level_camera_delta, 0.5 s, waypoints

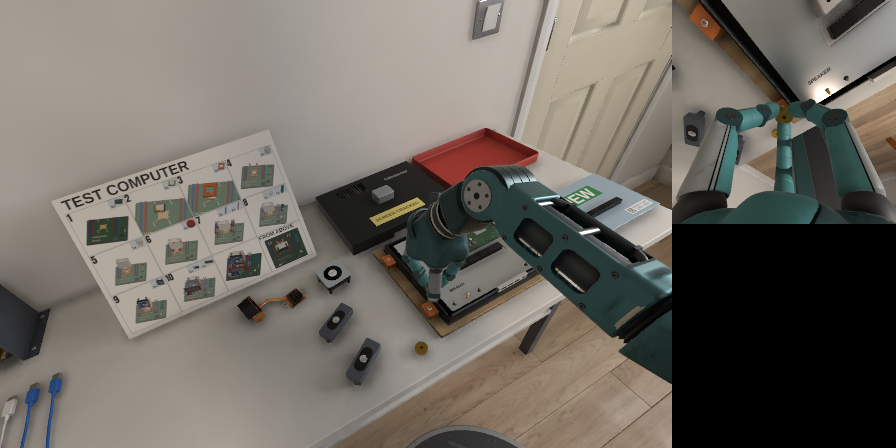R 109 486 353, 1 100 0, 74 -1 -67, 14, tips 0 -15 152, 13 7 152, -14 8 152. Base. Camera 559, -9 67 74, 99 13 0

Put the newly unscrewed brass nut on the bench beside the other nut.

R423541474500484501486t500521488i472485480m529484478 B500500500
